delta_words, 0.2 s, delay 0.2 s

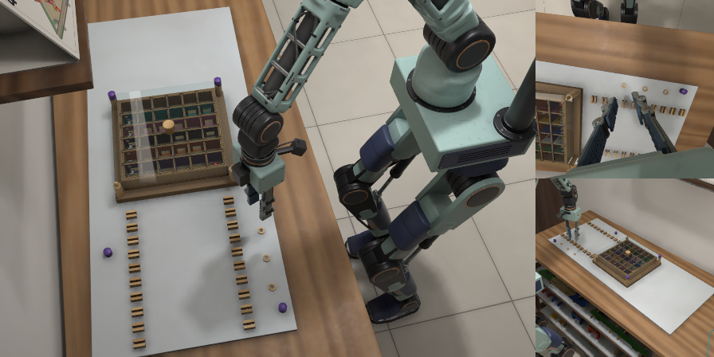R -17 1093 659, 0 100 1, 56 1 -83, 34. Base. Camera 1231, 0 83 55, 100 0 0

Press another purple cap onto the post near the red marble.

R right 32 near 111 tipnear 1 ccw 14 B500500500
